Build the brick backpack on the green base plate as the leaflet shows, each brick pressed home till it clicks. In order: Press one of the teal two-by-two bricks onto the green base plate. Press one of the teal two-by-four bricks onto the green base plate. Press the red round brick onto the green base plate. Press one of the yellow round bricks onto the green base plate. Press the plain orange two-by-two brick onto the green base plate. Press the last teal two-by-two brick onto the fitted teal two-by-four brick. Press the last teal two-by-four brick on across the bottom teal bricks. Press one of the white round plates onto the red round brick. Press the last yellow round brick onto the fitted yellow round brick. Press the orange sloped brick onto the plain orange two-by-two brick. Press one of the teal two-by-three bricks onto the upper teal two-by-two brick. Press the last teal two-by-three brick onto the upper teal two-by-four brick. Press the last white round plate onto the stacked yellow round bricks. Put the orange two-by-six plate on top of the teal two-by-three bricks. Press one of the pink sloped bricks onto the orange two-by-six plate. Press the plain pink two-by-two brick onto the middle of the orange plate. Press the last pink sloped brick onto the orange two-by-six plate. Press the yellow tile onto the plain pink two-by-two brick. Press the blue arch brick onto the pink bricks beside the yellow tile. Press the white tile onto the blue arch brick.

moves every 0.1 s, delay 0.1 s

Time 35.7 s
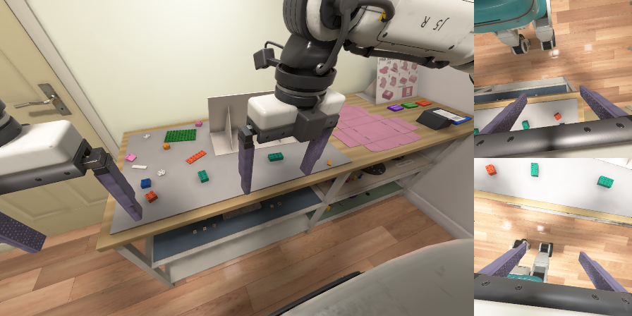C543 R520568306500600500594500535128e594513311 L441568280500600500406500465128e380515239 E480543

hold
R500497500 L500497500
R500491500e500491500 L500491500e500491500
R500485500e500483500 L500485500e500484500
R500484500e500482500 L500484500e500483500
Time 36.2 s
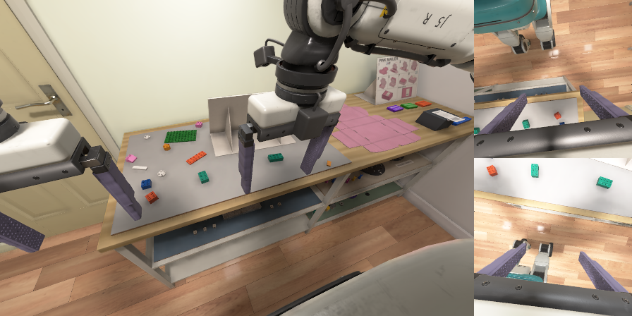C544 R520568306500600500594500535128e594514311 L441568280500600500406500465128e380516239 E480543

R500490500e500489500 L500490500e500489500
hold
R500500500
hold
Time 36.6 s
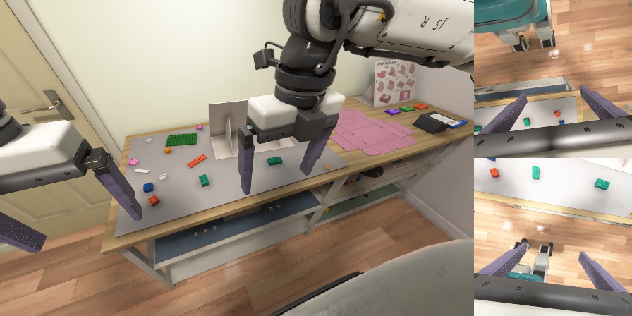C543 R520568306500600500594500535128e594513311 L441568280500600500406500465128e380515239 E480543

L500499500
hold
R505500502 L496500498
R514500505500502500500 L487500494
R525500510500503500500 L476500490
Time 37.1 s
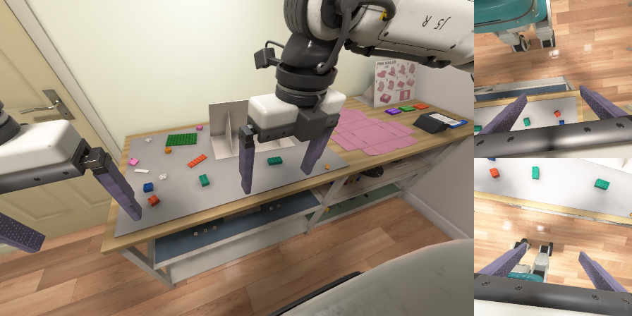C543 R521568306500600500594500535128e595513310 L440568280500600500406500465128e380515238 E480543

R537499515500504500500 L466500485
R545500518500505500500 L459500482
R548500519500506499500 L455500480
R548500519500506499500 L454500479
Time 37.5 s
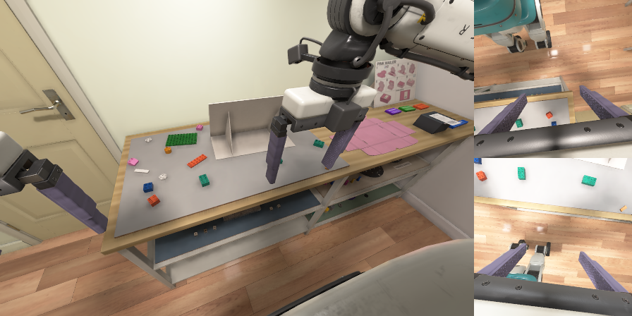C543 R536568312499600500596501529128e609520303 L426568274500600500406500465128e373520224 E480543

R547500520501506499500e527514473 L454500480
R542500517501505499500 L455500480
R532499513500504499500 L456500481
R519500508 L462500484
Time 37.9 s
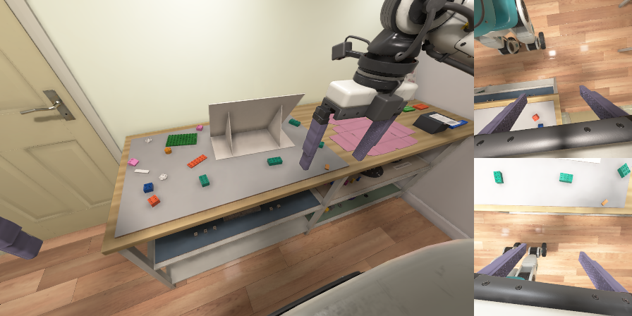C543 R556569320499600500598501521128e621528292 L406568265500600500406501465128e368527205 E480543

R508500504 L472500489
L483500493
L492500497
hold
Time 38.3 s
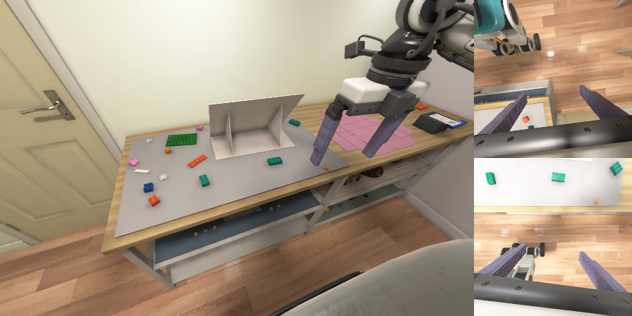C543 R561568322500600500598500519128e623529289 L394568259500600500406500465128e369531195 E480543

hold
L497499492502505501500
L492499483504512502500
L488499474506518504500
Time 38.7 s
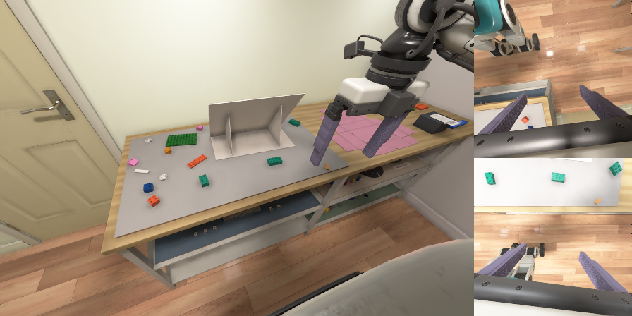C544 R561569322500600500598500519128e622529289 L392568258499600501405500468128e369531192 E480543

L485498467508523505500
L483497463508525506500e520523447
L482497463508526507500
L482498464507526508500e529523451
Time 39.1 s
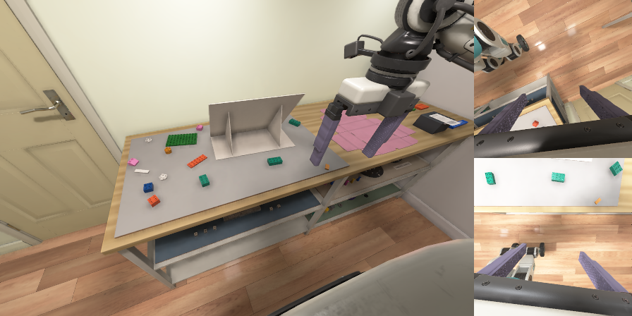C543 R561568322500600500598500519128e622529289 L386567244495599513400495500128e375539172 E480543

L483498466506524508500e533516454
L488498472504518507500e529510465
L492499481503513506500e523505476
L495500491e513502486
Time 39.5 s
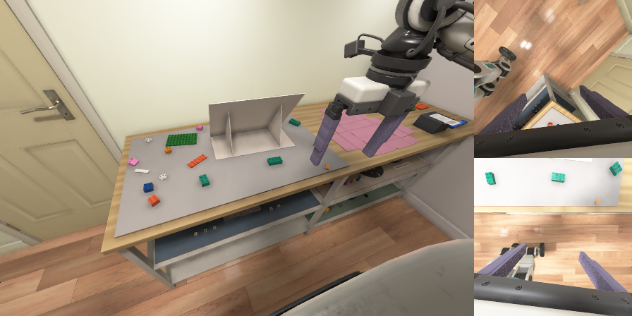C543 R561568323500600500598500519128e622529290 L379566230491596526407482532128e388547153 E480543

L498500498500502501500
hold
hold
hold
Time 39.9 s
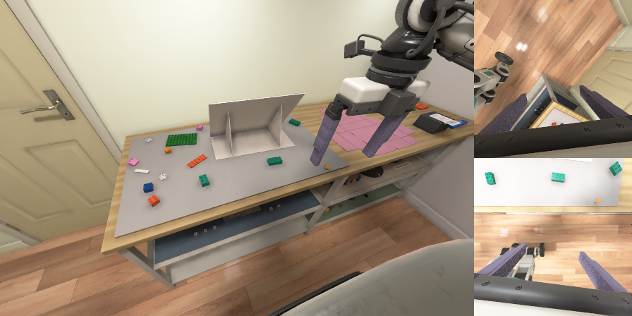C543 R561568322500600500598500519128e622529289 L378566227490595528410479538128e392547149 E480543

B501500496
B504500489
L500500500 B507500482
B509500475
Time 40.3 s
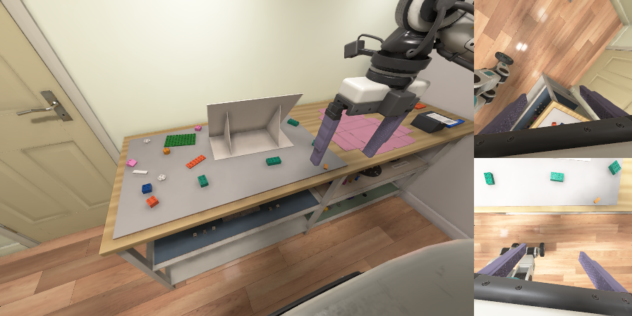C543 R561568323500600500598500519128e622529290 L378566227489596528410479538128e391547149 E480543

R501500500 L500500501 B511500467
B514499460
B517499453
B519499448
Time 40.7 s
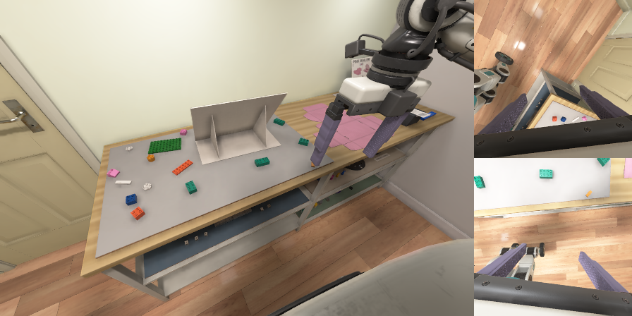C543 R562568322500600500598500519128e623529289 L378566228490595528410479538128e391547149 E480543

R500500500500501500500 L500500501 B520499442
B522499437
B524499432
L500500501 B525498428
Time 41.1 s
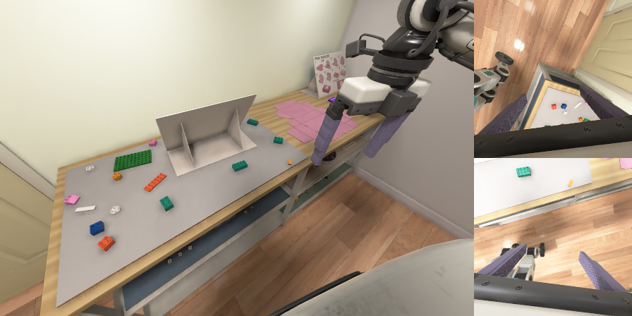C543 R562568322500600500598500518128e623529289 L378566228490596528410479538128e391547149 E480543

B526498425
R501501500 B527498422
B528498420
B529498419
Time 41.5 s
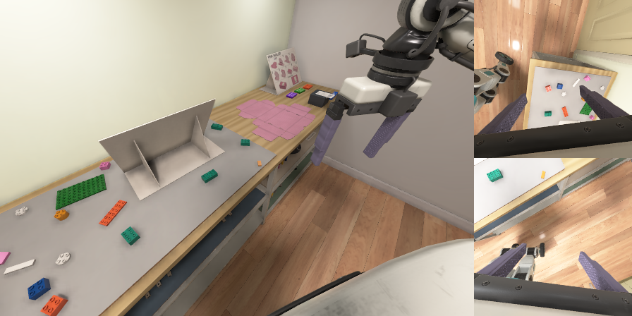C543 R562568322500600500598500518128e623529289 L378566228490596528410479538128e391547149 E480543

R501500500 B529498418
B529498418
B529498419
B528498420
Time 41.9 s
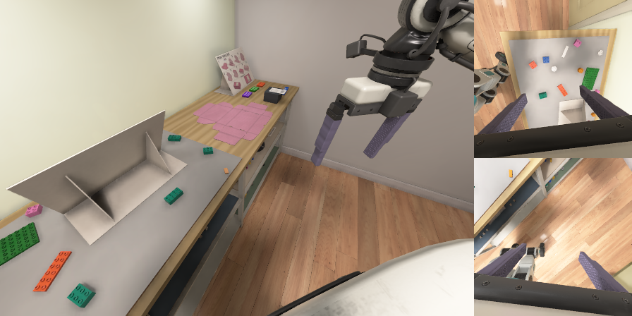C543 R562568322500600500598500518128e623529289 L378566228490596527410479538128e391547149 E480543

B527498422
B526498425
R500500500 B525498429
B524498433
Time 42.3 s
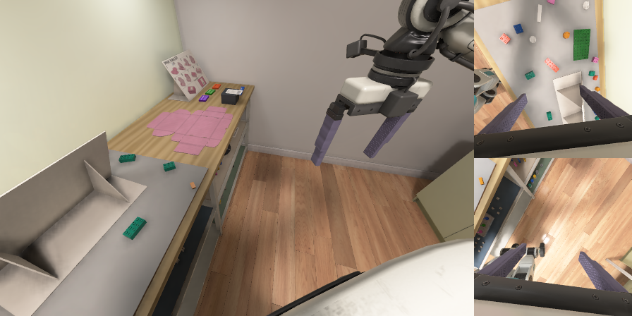C543 R562568322500600500598500518128e623529289 L378566228490596527410479538128e391547149 E480543

B522499437
B520499442
B518499448
R500500500 B516499454
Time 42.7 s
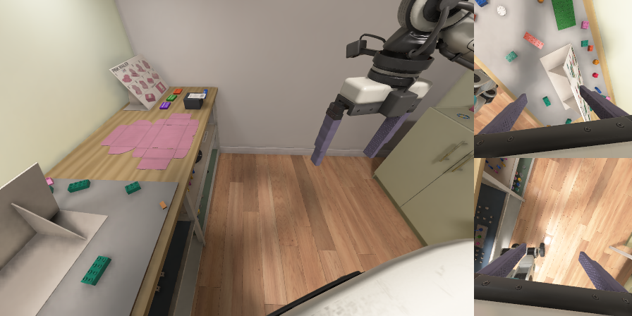C544 R562568322500600500598500518128e623529289 L378566228490596527410479538128e391547149 E480543

B514500461
L500500499 B512500468
R499500500 B509500475
B506500482
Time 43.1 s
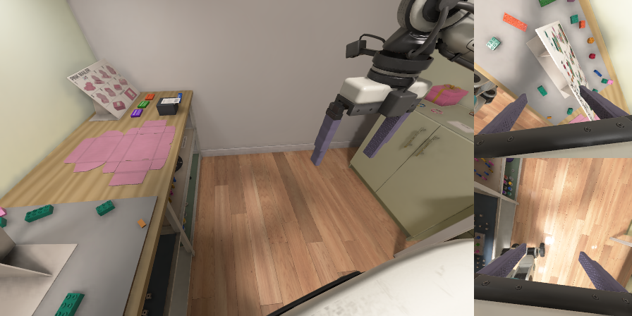C544 R562568322500600500598500518128e623529289 L378566228490596527410479538128e391547149 E480543

L500499499 B504500489
R499499500500499500500 B501500493
L500500499 B500500486
B500500469
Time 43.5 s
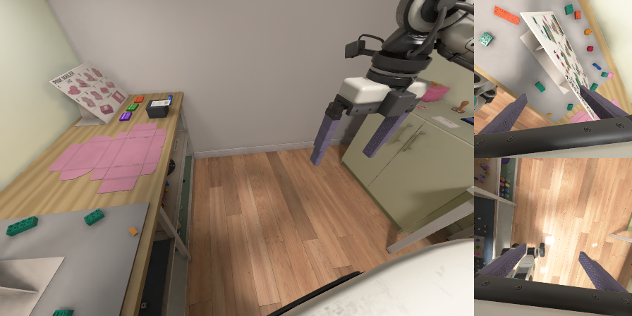C544 R561568323500600500598500519128e623529289 L378566227490596527410479538128e391547149 E480543

R502500499 L501500501 B500500453
B500500447
B500500451
B500500464
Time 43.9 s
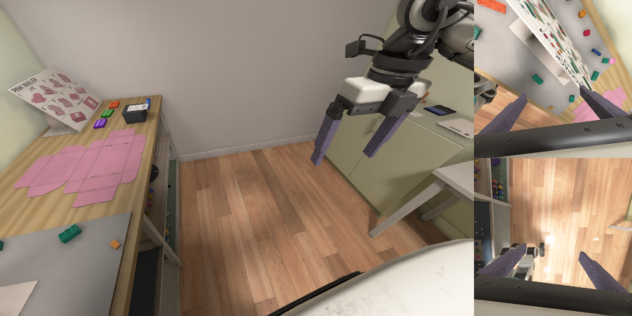C544 R562568322500600500598500519128e623529289 L378566228490596528410479538128e391547149 E480543

R499500500 B500500482
hold
R499500501 L499500499
hold
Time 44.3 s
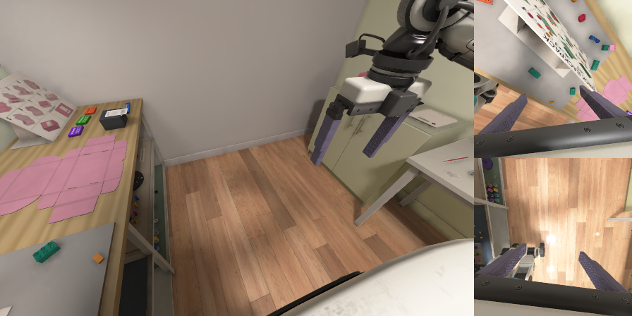C543 R561568322500600500598500519128e623529289 L378566227489596527410479538128e391547149 E479543

hold
hold
L499490500e497492502
L495483500499501500500e495485502
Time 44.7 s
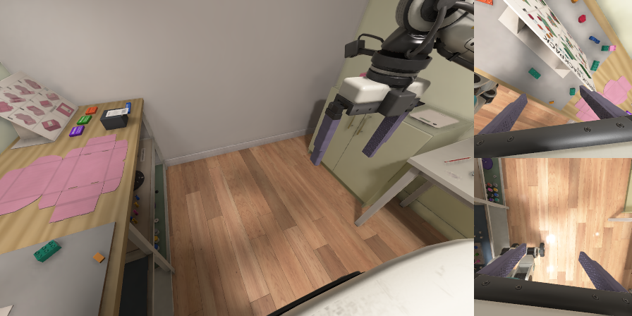C543 R561568323500600500598500519128e622529289 L378566227489596528410479538128e391547149 E480543

L482495499497506501500e499481500
L466509499495511501500e503478494
Re500500500 L455510497494514502500e500474500
L450505497493516502500e494472507
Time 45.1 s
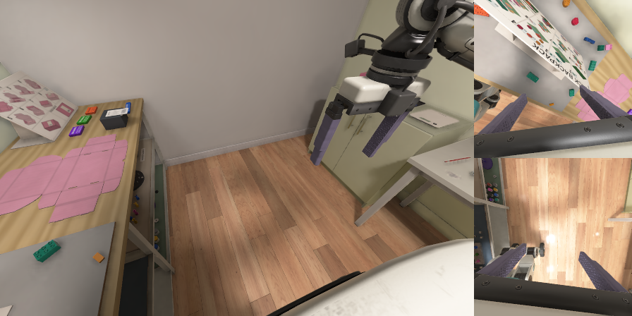C543 R561568323500600500598500519128e622529289 L370564227491597524414481546128e391539149 E480543

L451502497493516502500e489475514
L455501496493516502500e486481519
L467500493493517502500e490485515
L481499489494517501500e496487508
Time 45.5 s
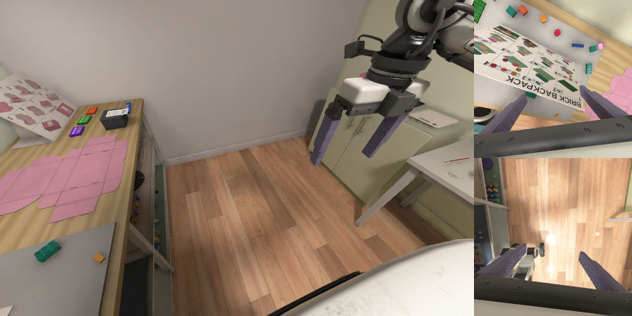C543 R561568323500600500598500519128e622529289 L349566225495599516428486568128e386529154 E480543

L500498483494516501500e506486496
L517498479494516501500e517479486
L530497476494516500500e527471480
L536497476494515499500e532469480
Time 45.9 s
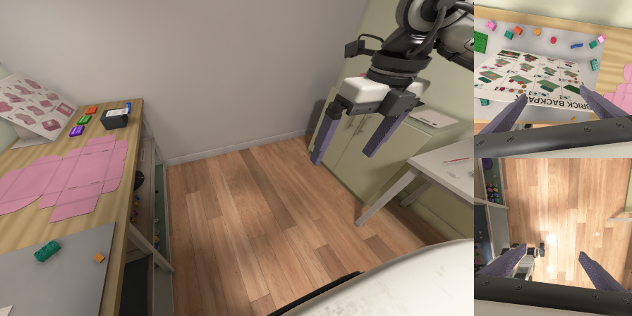C543 R561568323500600500598500519128e623529289 L348565219497600507448493585128e389522154 E480543

L531498481496511499500e526479485
L521499487497507499500
L511500493498504498500
L504500497
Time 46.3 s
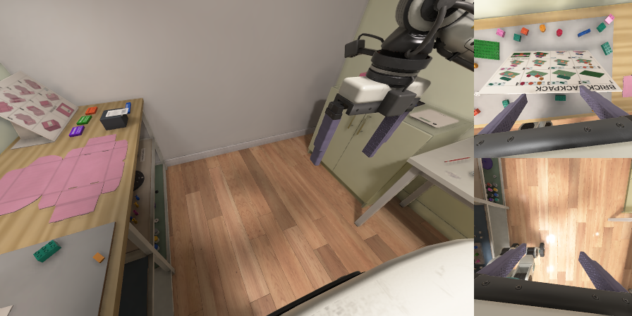C543 R561568323500600500598500519128e622529290 L361564210499600500464499593128e399512147 E480543

hold
L500500500
hold
hold
L493507497500498500500
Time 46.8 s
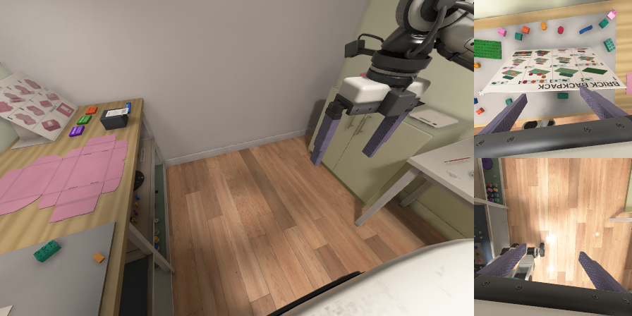C543 R561568323500600500598500519128e622529289 L362564209500600500465500594128e400513147 E480543

L486516493500495500460
L478525488500492500460
L471530485500490501460
L468534483500489501500
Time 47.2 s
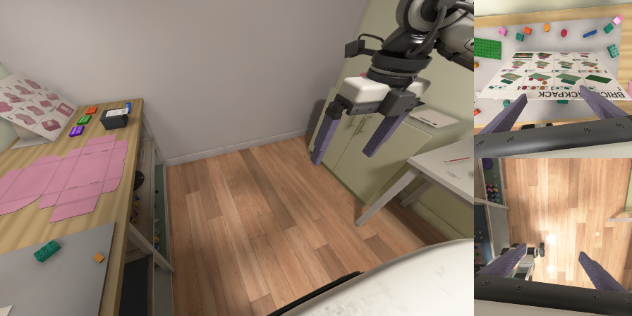C543 R561568323500600500598500519128e622529289 L356571206500600500458501591128e400514146 E480543

L467535483500489501460
L468534483500489501460
L470532484500490501466
L476525488500492501500
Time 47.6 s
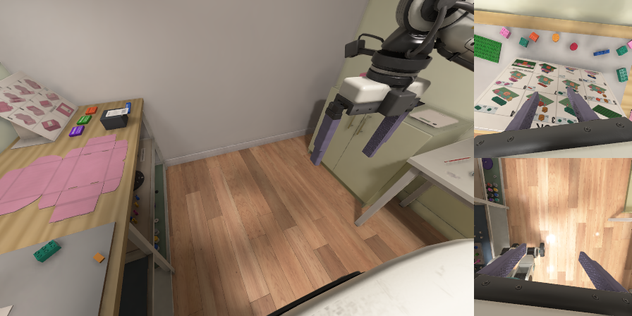C543 R561568323500600500598500519128e622529289 L342586199500600500443500582058e397516147 E480543

L483517492500494501500
L492509496
hold
hold
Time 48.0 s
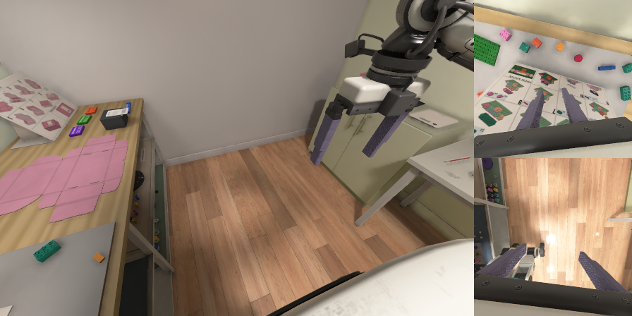C543 R561568323500600500598500519128e623529289 L335594195500600500436500577044e394518149 E480543

hold
B500500499
B500500490
B500500477
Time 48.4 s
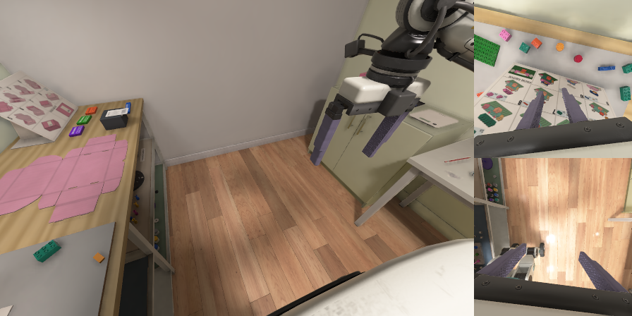C543 R561568323500600500598500519128e622529289 L335594195500600500436500577044e394518149 E480543

R501500500 B500500469
L500500501 B500500476
B502500490
R499500500 L500500499 B508500500
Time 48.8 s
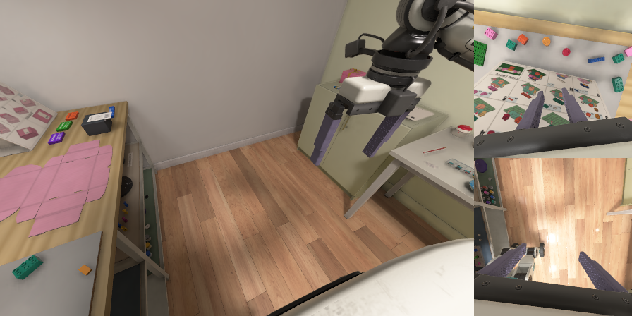C544 R562568323500600500598500519128e622529289 L335594195500600500436500577044e394518149 E479543

L500500499 B519500503
B531500504
B541500505
B549500505
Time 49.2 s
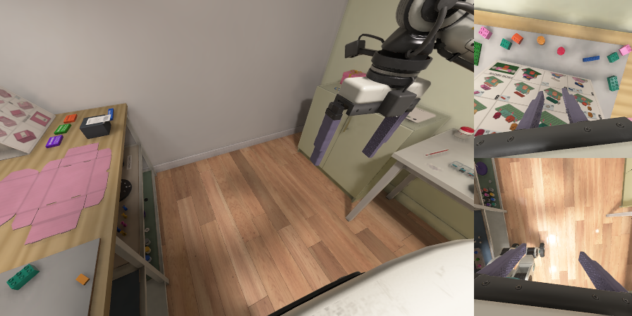C543 R561568323500600500598500519128e622529290 L335594195499600500436499577044e394518149 E479543

B556501506
B561501506
B564500507
B565500507
